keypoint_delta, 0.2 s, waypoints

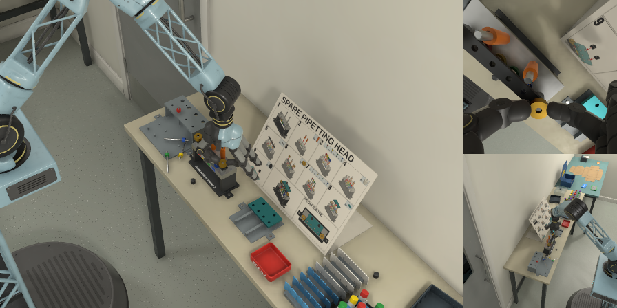R -20 1388 1282, 0 100 0, 98 0 -22, 19, tips 0 -23 157, 30 103 174, 0 19 160, -30 104 173. Base. Camera 1509, 0 72 69, 100 0 0

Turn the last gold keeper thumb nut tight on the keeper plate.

R500503498495500501504500498t500499500i500501500m500501501r500502499 B500500500
